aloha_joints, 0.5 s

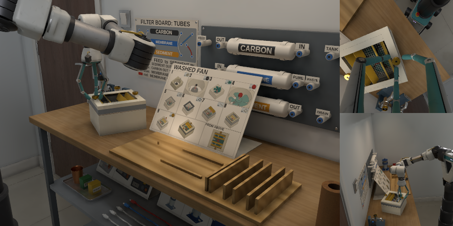R joints 60 39 -61 103 -111 103 148, 474 -121 142, 0 0 -100, 4 100 0, 39, tips 0 -26 200, 22 13 199, -22 13 199. Torso joints 479. Base. Camera -600 -951 513, 86 39 -32, 41 -91 -1
[1.054, 0.689, -1.068, 1.797, -1.932, 1.798, 2.574, 0.22, 0.000, -0.026, 0.200, 0.022, 0.013, 0.199, -0.022, 0.013, 0.199, 0.479, 0.000, 0.000, 0.000]

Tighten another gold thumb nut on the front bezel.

[1.131, 0.714, -1.172, 1.794, -1.876, 1.732, 1.489, 0.22, 0.000, -0.026, 0.200, 0.023, 0.013, 0.199, -0.022, 0.012, 0.199, 0.479, 0.000, 0.000, 0.000]
